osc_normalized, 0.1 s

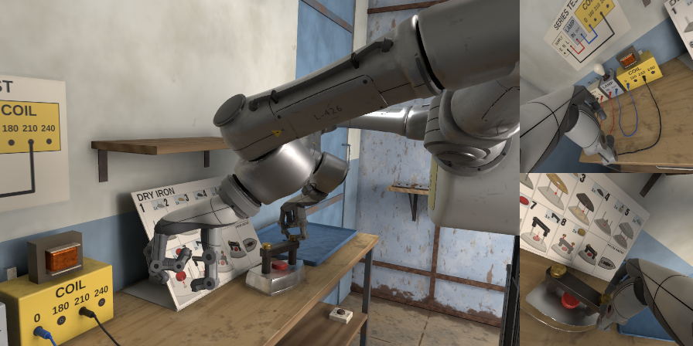R 477 -28 118, -1 1 -100, 91 -41 -1, 9, tips 17 33 122, 18 68 124, 7 47 70, -11 44 63. L 455 552 210, 13 11 -99, -94 -29 -16, 19, tips 16 -26 122, 17 -75 123, 6 -47 80, -11 -43 71. Base. Camera 138 998 448, 40 -91 -13, -91 -40 3

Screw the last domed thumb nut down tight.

[0.000, 0.000, 0.000, -0.001, -0.001, -0.302, 1.00, 0.000, 0.000, 0.000, 0.000, 0.000, 0.000, 0.000, 0.000, 0.000, 0.000, 0.000, 0.000, 0.000, 0.000, 0.000, 0.000, 0.000, 0.000, 0.63, 0.000, 0.000, 0.000, 0.000, 0.000, 0.000, 0.000, 0.000, 0.000, 0.000, 0.000, 0.000, 0.000, 0.000, 0.000]
